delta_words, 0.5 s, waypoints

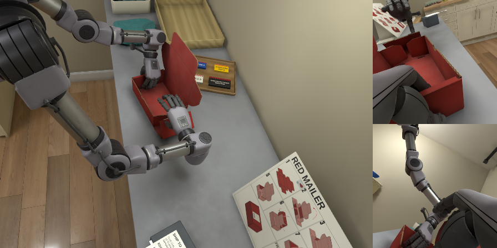R 22 858 681, -40 56 73, -26 -83 49, 88, tips 15 -2 125, 25 100 126, 5 102 125, -16 103 122, -39 100 104. L -84 967 913, -31 94 -13, -46 -3 89, 4, tips 16 -31 125, 21 -50 125, 5 -51 123, -11 -51 118, -29 -50 109. Base. Camera 986, 10 80 59, 99 -12 0

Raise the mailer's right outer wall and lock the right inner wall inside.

R right 6 down 8 near 6 tipnear 7 tipright 4 close 14t500506500i500492500m500490500r500492500l502492504 L left 9 down 9 near 1 ccw 1 tipleft 1 close 4t501479492i499509496m500502499r500496503l500501500 B500500500
